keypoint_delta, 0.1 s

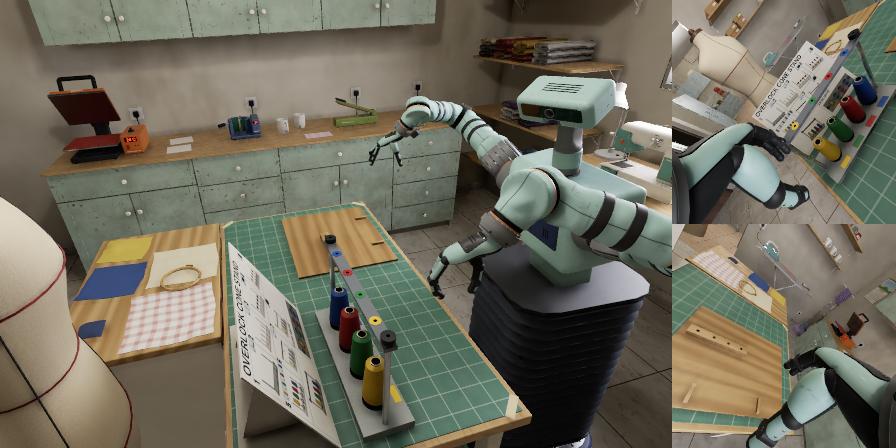R 152 465 1267, 0 100 0, -97 0 24, 81, tips 13 -10 103, 18 89 104, 3 90 105. L 188 427 530, -1 100 -4, 100 1 10, 44, tips 13 -11 104, 20 -68 105, 5 -67 105. Base. Camera 1607, -2 48 88, 100 4 0

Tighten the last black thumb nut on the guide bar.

R500500500 L506508498506501507497501506t500500500i500500500m500500500 B500500500
